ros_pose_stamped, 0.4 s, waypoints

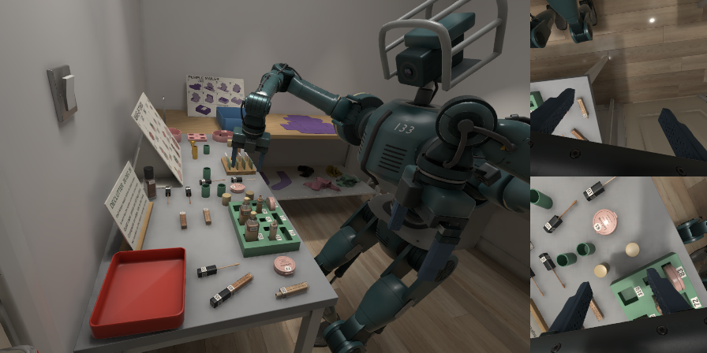R 455 -187 955, 2 -22 -97, -96 28 -9, 72. L 310 330 1038, 0 0 -100, 34 94 0, 110. Base. Camera 669 584 1305, -31 -85 -43, -95 29 11
right_pose: {position: {x: 0.4547, y: -0.1869, z: 0.9545}, orientation: {x: 0.594, y: -0.797, z: 0.098, w: 0.057}}
right_gripper: {position: 0.0717}
left_pose: {position: {x: 0.3096, y: 0.3302, z: 1.0378}, orientation: {x: 0.174, y: 0.985, z: -0.001, w: 0.000}}
left_gripper: {position: 0.1100}
base: {forward: 0.0000, left: 0.0000, turn_left: 0.000}

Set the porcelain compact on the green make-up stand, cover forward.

right_pose: {position: {x: 0.4472, y: -0.2550, z: 0.9073}, orientation: {x: 0.784, y: -0.559, z: 0.238, w: 0.126}}
left_pose: {position: {x: 0.3096, y: 0.3303, z: 1.0375}, orientation: {x: 0.173, y: 0.985, z: 0.000, w: 0.000}}
base: {forward: 0.0001, left: -0.0007, turn_left: -0.001}
